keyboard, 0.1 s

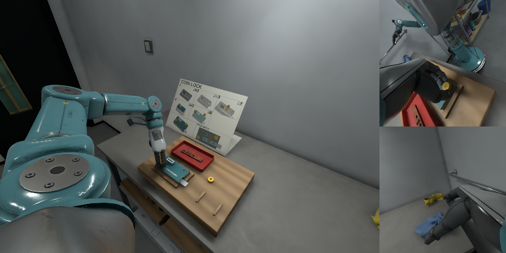R 443 344 -104, -16 53 84, 97 -6 22, 96, tips 15 -12 123, 21 106 124, 4 106 125. L -124 485 474, -1 100 0, -44 0 90, 22, tips 16 -29 124, 24 -65 125, 6 -66 124. Base. Head 55 34. Camera 570, 0 55 83, 100 0 0

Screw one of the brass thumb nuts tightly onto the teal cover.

L> q11 x1
